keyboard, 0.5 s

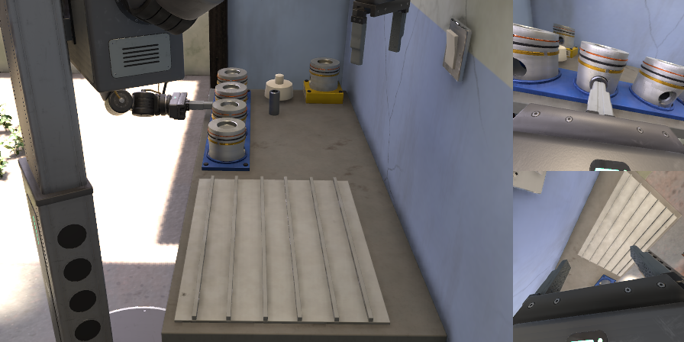R 225 291 1012, 0 100 0, -71 0 -71, 110. L -139 667 1673, 100 0 1, 1 0 -100, 0. Base. Camera 700, 1 47 88, 100 -2 0

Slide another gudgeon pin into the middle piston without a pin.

L> d23 B 0 0 0.2
